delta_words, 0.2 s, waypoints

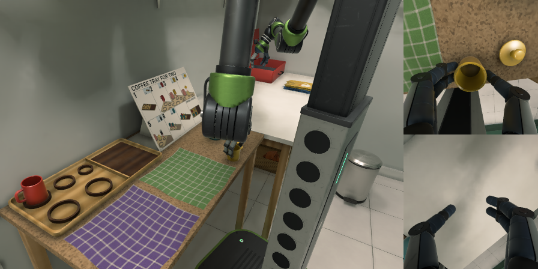R 361 342 1563, 0 96 29, 88 -14 45, 56, tips 0 -37 145, 12 36 147, -12 36 147. L 162 549 892, -10 99 9, 67 0 74, 46, tips 0 32 145, 12 -31 147, -12 -31 147. Base. Camera 592, 2 47 88, 100 -5 0

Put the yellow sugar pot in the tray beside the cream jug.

R right 0 open 1t500499500i500500500m500500500 L left 1 up 3 close 16t500488497i500508498m500510498 B500500500
